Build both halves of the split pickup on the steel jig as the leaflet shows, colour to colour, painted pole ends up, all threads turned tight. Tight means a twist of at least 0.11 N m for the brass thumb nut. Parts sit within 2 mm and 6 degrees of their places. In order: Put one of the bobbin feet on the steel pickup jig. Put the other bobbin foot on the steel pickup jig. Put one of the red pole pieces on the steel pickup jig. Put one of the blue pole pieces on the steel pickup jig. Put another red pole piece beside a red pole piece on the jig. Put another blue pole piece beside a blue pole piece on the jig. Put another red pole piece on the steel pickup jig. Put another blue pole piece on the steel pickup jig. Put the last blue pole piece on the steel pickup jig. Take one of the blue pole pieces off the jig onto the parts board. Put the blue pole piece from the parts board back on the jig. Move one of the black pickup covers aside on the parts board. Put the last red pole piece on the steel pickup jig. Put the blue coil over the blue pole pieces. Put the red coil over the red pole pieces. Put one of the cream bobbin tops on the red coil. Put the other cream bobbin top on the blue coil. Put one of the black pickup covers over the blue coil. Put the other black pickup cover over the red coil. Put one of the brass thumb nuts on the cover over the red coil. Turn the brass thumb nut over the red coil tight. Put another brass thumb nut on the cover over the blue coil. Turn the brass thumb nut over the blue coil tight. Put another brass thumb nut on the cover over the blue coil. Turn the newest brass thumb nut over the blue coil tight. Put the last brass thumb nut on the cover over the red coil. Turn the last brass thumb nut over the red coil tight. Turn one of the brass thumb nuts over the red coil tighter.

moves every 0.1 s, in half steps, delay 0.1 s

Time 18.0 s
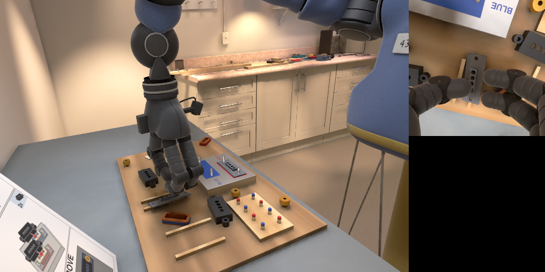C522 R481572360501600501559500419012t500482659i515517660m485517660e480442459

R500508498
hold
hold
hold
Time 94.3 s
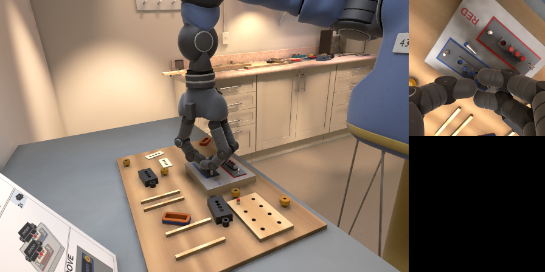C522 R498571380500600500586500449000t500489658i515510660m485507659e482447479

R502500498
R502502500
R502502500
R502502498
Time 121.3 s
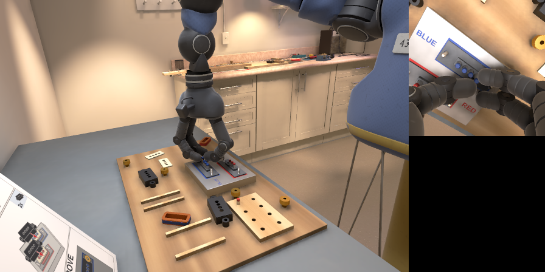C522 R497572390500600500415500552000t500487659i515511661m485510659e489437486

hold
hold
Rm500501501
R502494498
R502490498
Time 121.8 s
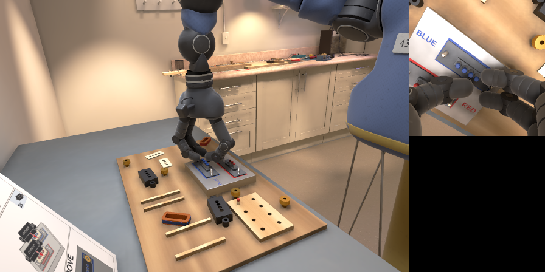C522 R497572390500600500415500552007t500484659i515514661m485514660e489437486

R504486500m500501500
R504482500
R506478490500506500500
R513474477500514500500
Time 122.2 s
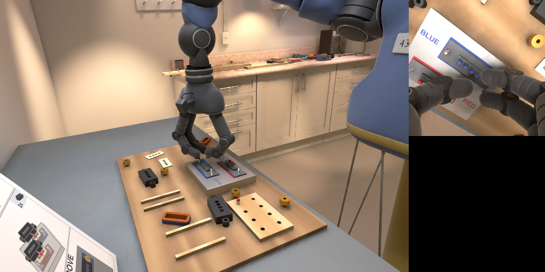C522 R497569389500600500416500554008t500484659i515514661m485515660e490435486

R526476453500526500500
R539482426500542500500e483484423
R548490406502556500500e479484395
R553500394500562500500e477498385
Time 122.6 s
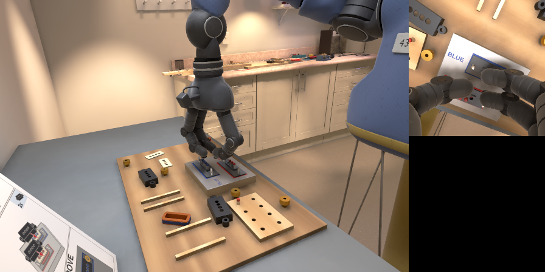C522 R503565377500600500431500573008t500484659i515514661m485515660e488432476

R553512400498560500500e477512393
R546518418498552500500e480520409
R535524441498538500500e485524429
R522530463498522500500
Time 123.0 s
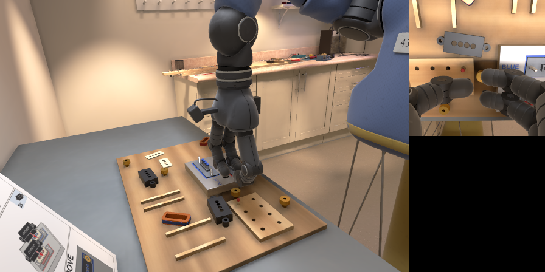C522 R513568357500600501467499594008t500484659i515514661m485515660e483432451

R511524482498510500500
R504514494
R502506498
R502500498500500500500
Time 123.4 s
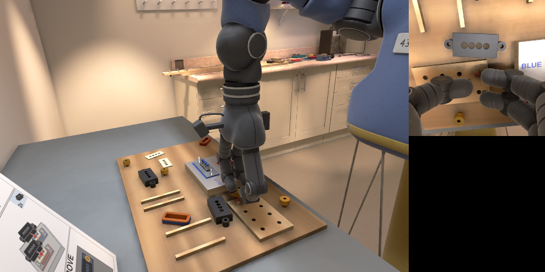C522 R515573354500600500474500597008t500484659i515514661m485515660e481436443

hold
hold
hold
R504494500
R504492500
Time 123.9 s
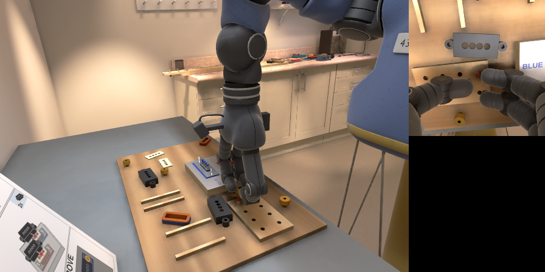C522 R515573354500600500474500597008t500484659i515514661m485515660e481436443

R502496500
R502504500
hold
hold
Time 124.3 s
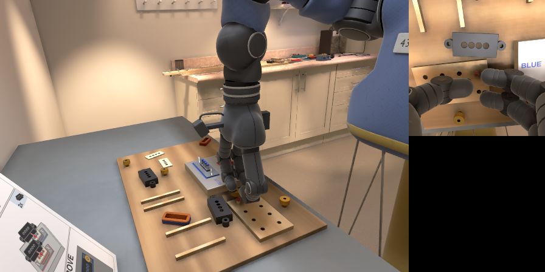C522 R515574354500600500474500597008t500484659i515514661m485515660e481437443

hold
R504494498
R502490498
R502496498
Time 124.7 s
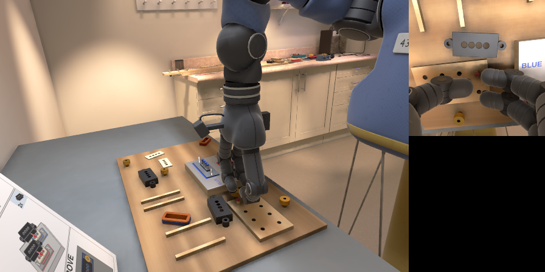C522 R515573354500600500474500597008t500484659i515514661m485515660e481436443

R502504498
hold
hold
hold
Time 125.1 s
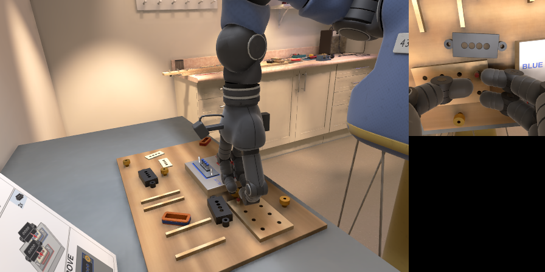C522 R515574354500600500474500597008t500484659i515514661m485515660e481437443

R504492500
R502490500
R502496500
R502504498
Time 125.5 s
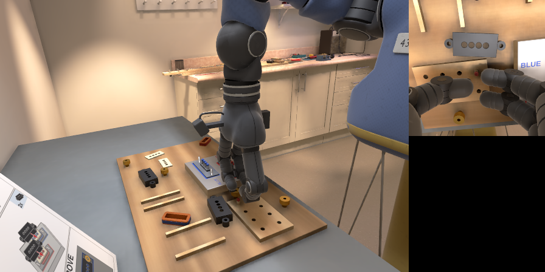C522 R515573354500600500474500597008t500484659i515514661m485515660e481436444

hold
hold
hold
R504494500
R502492500
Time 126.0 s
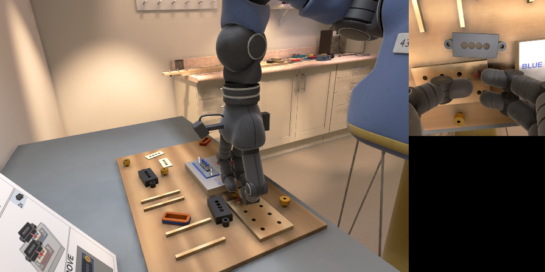C522 R515573354500600500474500597008t500484659i515514661m485515660e481437443

R502496500
R502502498
hold
hold
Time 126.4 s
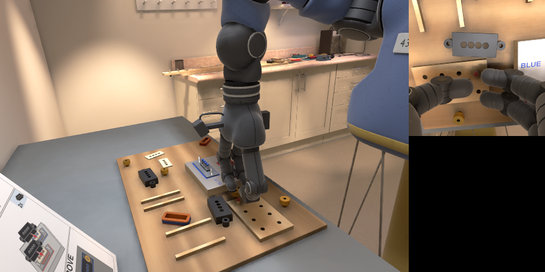C522 R515573354500600500474500597008t500484659i515514661m485515660e481437443

R502498500
hold
hold
R504494498
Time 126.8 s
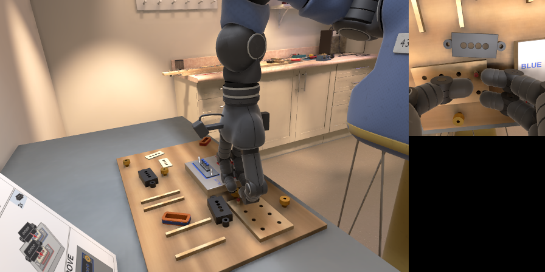C522 R515573354500600500474500597008t500484659i515514661m485515660e481437443

R502492498
R502496500
R502502500
hold
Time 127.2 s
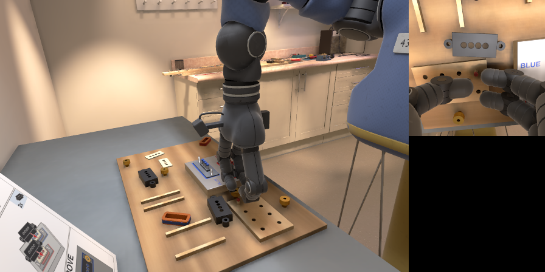C522 R515573354500600500474500597008t500484659i515514661m485515660e481436444

hold
hold
R504494498
R502492498
R502496498
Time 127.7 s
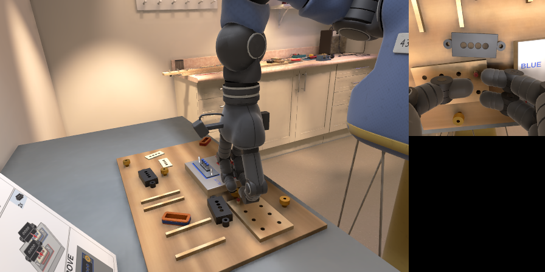C522 R515573354500600500474500597008t500484659i515514661m485515660e481437444

R502502498
R502504498
hold
hold
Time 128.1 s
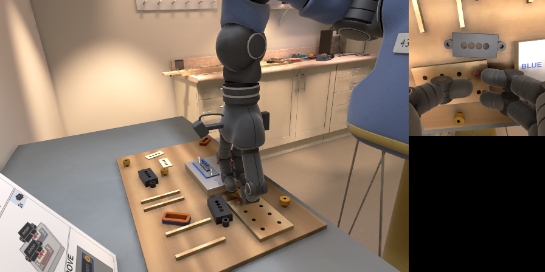C522 R515573354500600500474500597008t500484659i515514661m485515660e481437443

hold
R504492500
R504490500
R502496498
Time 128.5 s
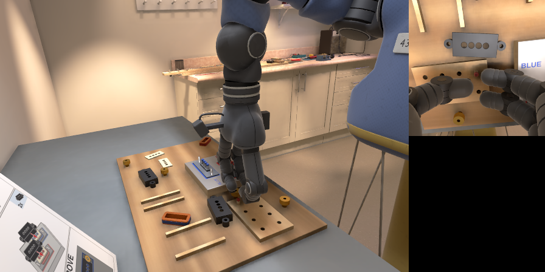C522 R515573354500600500474500597008t500484659i515514661m485515660e481437444

R502504498
hold
hold
hold
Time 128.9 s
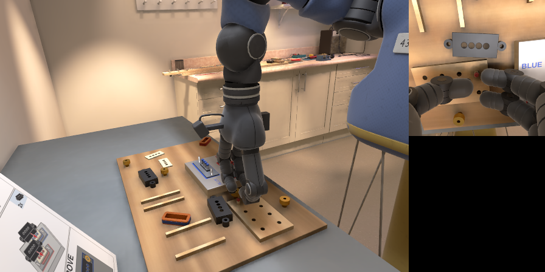C522 R515573354500600500474500597008t500484659i515514661m485515660e481437443

R502494500e502494506
R502492500
R502496498
R502502498
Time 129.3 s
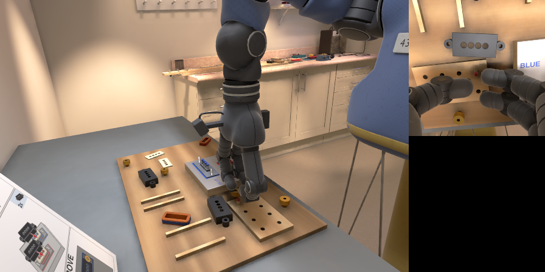C522 R515572354500600500474500597008t500484659i515514661m485515660e482436444

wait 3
Rt500498500i500502499m500502500
hold
hold
Ri500501500
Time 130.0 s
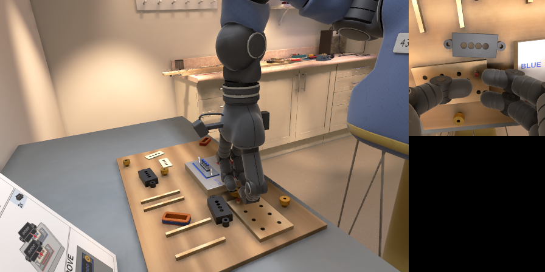C522 R515573354500600500474500597011t500482659i515516660m485516660e481436443

R504494498
R504484500
R502478500
R502476498
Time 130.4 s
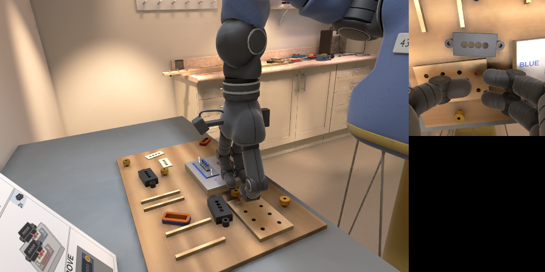C522 R515571354500600500474500597012t500482659i515516660m485517660e482435444

R502480498
hold
hold
hold
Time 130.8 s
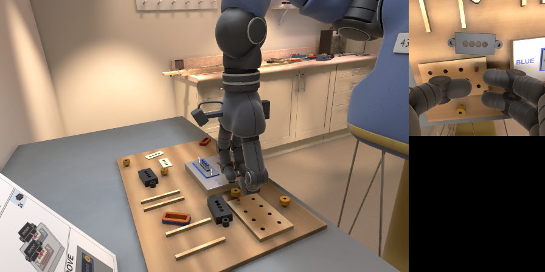C522 R515568354500600500474500597012t500482659i515516660m485517660e483433445

R500494498500514500500t500492500i500509500m500508500
R496492498500528500500t500490500i500510500m500510500
R492494496500544500500m500508500e498504508
R488496493500558500500e498508506
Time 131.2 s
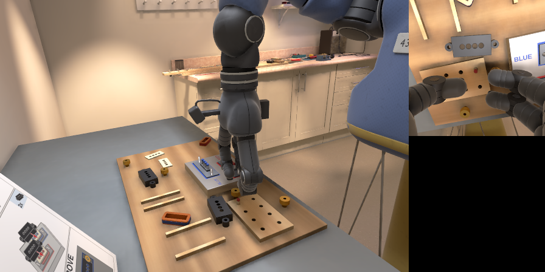C522 R514568354500600500489500599027t500474659i515524660m485524660e483434446

R484496493500568500500e494516510
R484498493500576500500e494516506
R484500493500578502500
R484502491500578502500
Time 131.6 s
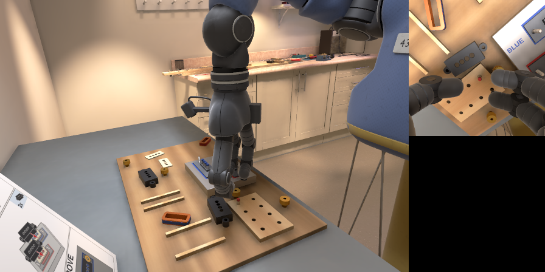C522 R509568352500600500549500587031t500472659i515526660m485526660e481436446

R482504493500578500500
R484506493500574500500e492520506
R486508493500564500500e494516502
R490510494500554502500e492518502
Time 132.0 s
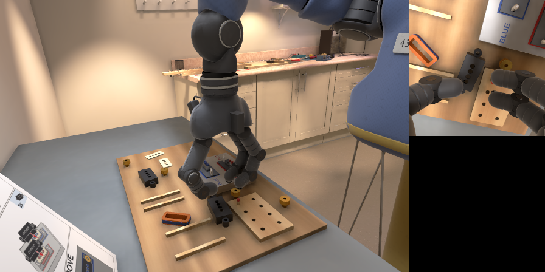C522 R506569351500600500585500553031t500472659i515526660m485526660e480439447

R494514496500540502500e492520502
R496516498500526500500
R498514500500512500500
R500508500
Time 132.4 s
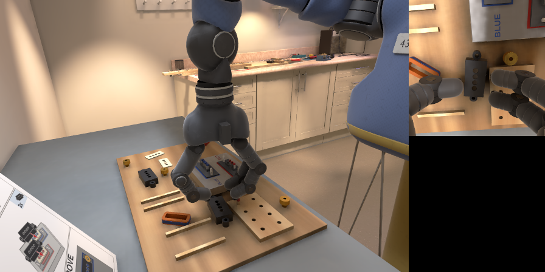C522 R504573351500600500596500528031t500472659i515526660m485526660e479443446

hold
R504498498
hold
R502498498
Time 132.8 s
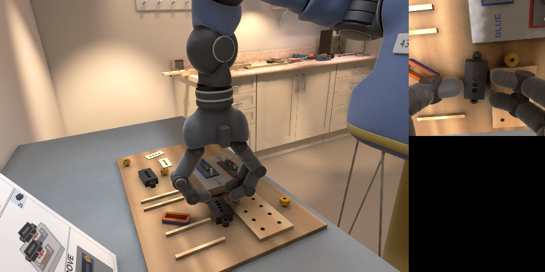C522 R504573351500600500596500528031t500472659i515526660m485526660e478444446

hold
R502504500
R504508500
R504508500
R502508498
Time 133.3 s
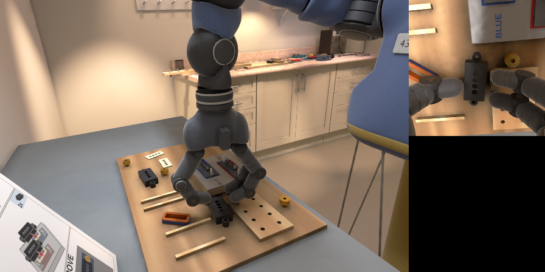C522 R504575351500600500596500528031t500472659i515526660m485526660e478445446

R502508498
R502506498
hold
hold
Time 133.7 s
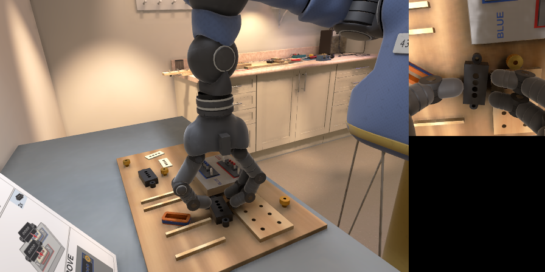C522 R504577351500600500596500528031t500472659i515526660m485526660e477446445

R504498500t500506500i500497500m500496500
Rt500507500i500495500m500495500
Rt500506500m500495500
R502498498t500503500i500495500m500495500
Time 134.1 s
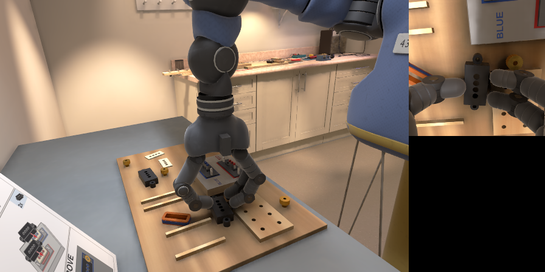C522 R504577351500600500596500528024t500477659i515524660m485523660e477447446

Rt500499499i500499499m500498499
Rt500501498i500498499m500497498
Rt500504497i500497498m500497498
Ri500498499m500497498
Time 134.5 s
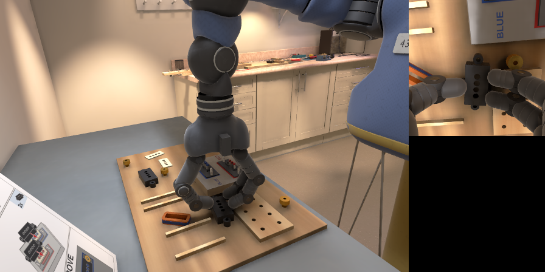C522 R504577351500600500596500528023t500476659i515522660m485522660e477447446

Rt500506497i500497498m500496498
hold
Ri500496499
Rt500505498
R502488498
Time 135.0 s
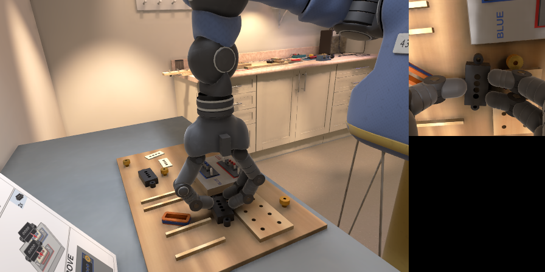C522 R504577351500600500596500528023t500476659i515522660m485522660e477447446

R502478500
R502468506
R499462514
R494456534e512474549
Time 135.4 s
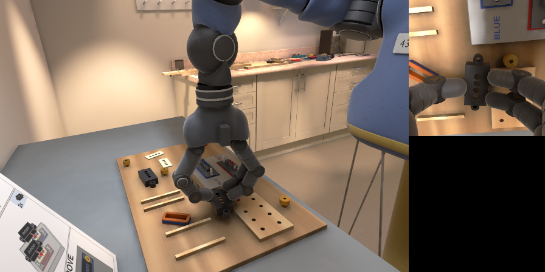C522 R504572352500600500596500528023t500476659i515522660m485522660e478444447

R491454558e517472573
R486458583e522478599
R481468601
R479480607
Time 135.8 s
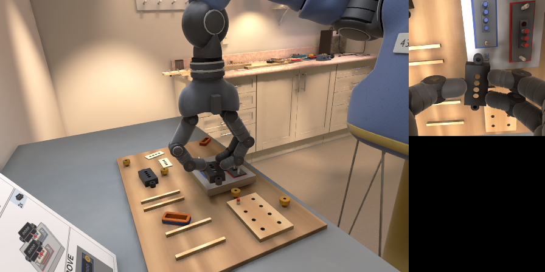C522 R501563367500600499596500528023t500476659i515522660m485522660e482438463

R477488609e529512621
R477498609e533516618
R479506609e537526616
R481516605e537536610
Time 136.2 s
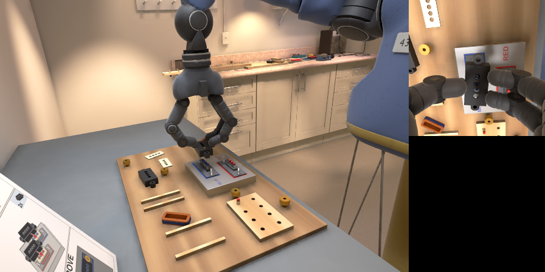C522 R495562391500600499596500529023t500476659i515522660m485522660e489440490

R481526599e536540600
R482532579
R489538560
R494538536
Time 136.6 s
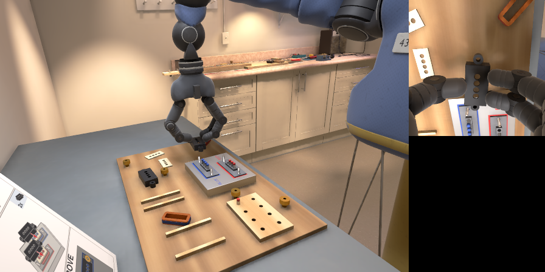C522 R491569411500600499596500529023t500476659i515522660m485522660e496448512

R499532516
R500520504
R502510500
hold
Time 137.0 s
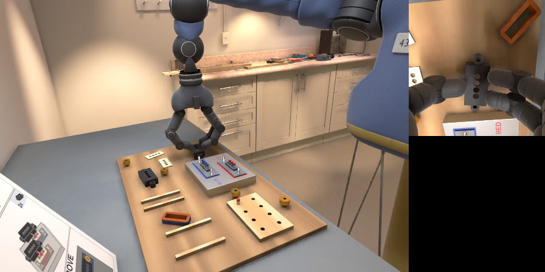C522 R490575415500600500596500529023t500476659i515522660m485522660e497454516

R502500500
hold
hold
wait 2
R504500498
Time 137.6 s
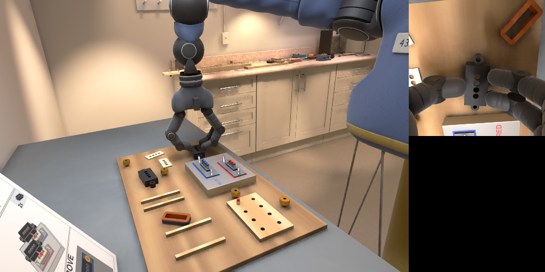C522 R490576415500600500596500528023t500476659i515522660m485522660e497454516

hold
R502500498
R502500498
R502500498
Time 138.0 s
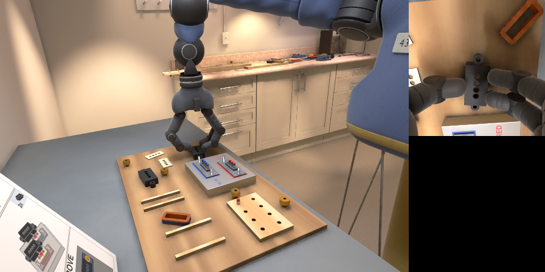C522 R490576415500600500596500528023t500476659i515522660m485522660e497454516

R502500500
R502500500
R502500498
R502500498
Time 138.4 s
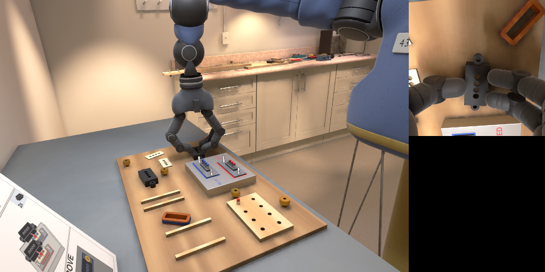C522 R490577415500600500596500528023t500476659i515522660m485522660e496455516

hold
R502498498
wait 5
R504498500t500503499i500498499m500498500
Rt500501500i500499500m500499500
Rt500499500i500501500m500501500
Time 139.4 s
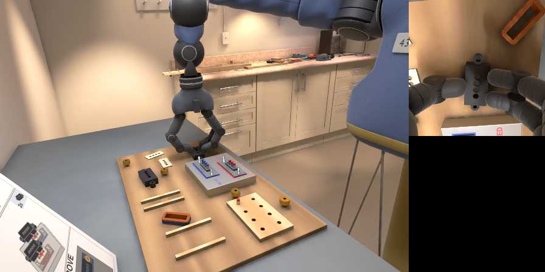C522 R490577415500600500596500528023t500476659i515522660m485522660e496455516

Rt500497500i500503500m500503500
Rt500496500i500504500m500504500
R502496498
hold
hold
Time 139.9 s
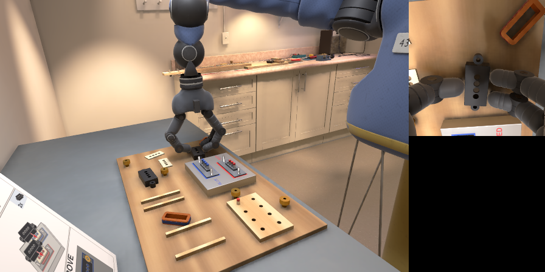C522 R490577415500600500596500528031t500472659i515526660m485526661e496455516

R502496498
R502490498
R502484498
R504478500
R506476492t500508500i500492500m500492500
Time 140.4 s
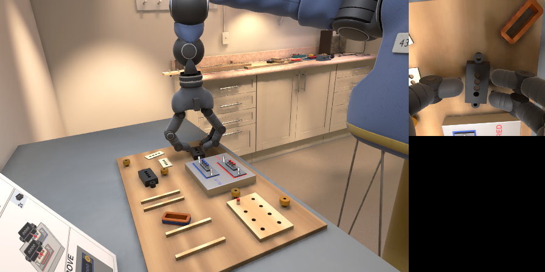C522 R490576415500600500596500528031t500472659i515526660m485526661e497454516

R509474478i500489500m500489500
R518474455i500495500m500494500
R527478427i500495499m500495499e471470435
R534482405500498500500t500502500i500497500
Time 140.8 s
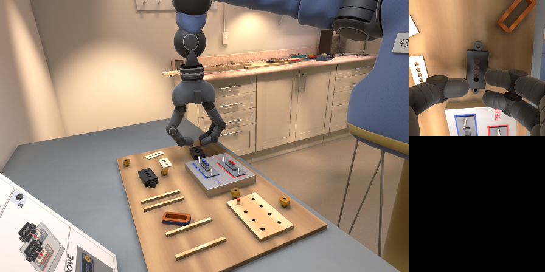C522 R492570410500600500596500528016t500479659i515518660m485518661e495451512

R541484394500496500500t500503500i500497500
R545490388t500499499i500499500e459480382
R545496384500498500500t500502498i500498499m500497499e462482376
R543498384t500502500i500499500m500499500e468490376
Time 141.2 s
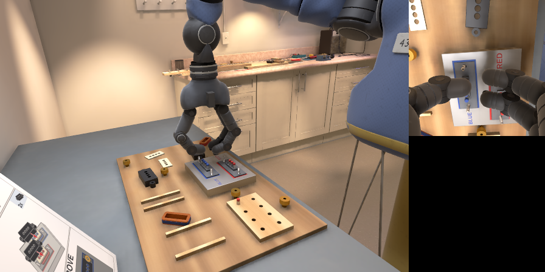C522 R500568388500600500595500530011t500482659i515515660m485515660e486444486

R543502388498498500500t500502500i500499500e475496381
R541504396498496500500t500503499i500498499m500498499e481500391
R536508412t500501500i500501500m500501500e486506405
R527512429498498500500i500501500e489514429
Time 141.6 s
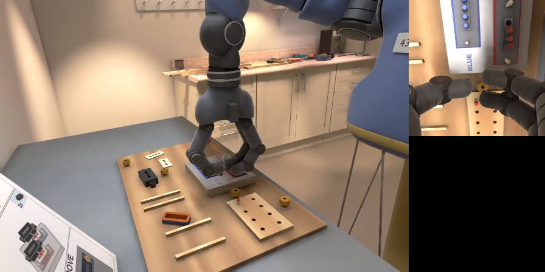C522 R509569363500600501595500532008t500483658i515514660m485514660e480441457

R518516451m500501501e492514452
R511516472e493516476
R506510490
R504506498
